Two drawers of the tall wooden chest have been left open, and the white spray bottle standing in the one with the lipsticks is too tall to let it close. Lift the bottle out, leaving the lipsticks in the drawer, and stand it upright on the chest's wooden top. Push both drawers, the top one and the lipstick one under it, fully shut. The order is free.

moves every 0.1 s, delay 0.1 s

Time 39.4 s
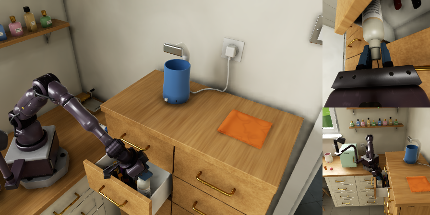C536 R485681396548586520462500592024e406606422

R498450501500505500500
R497448502500505500500
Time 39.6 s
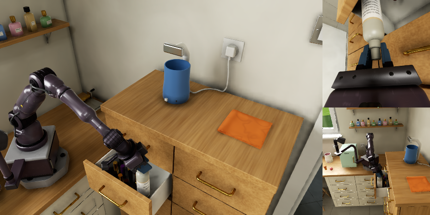C536 R485670397548586518466500594024e403602425

R495448503500506500500
R493449505500506500500
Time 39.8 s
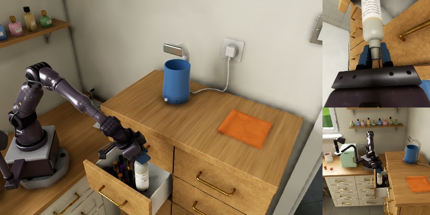C536 R484659397549586516469500595024e400598427

R491450506500507500500
R489450508500507500500
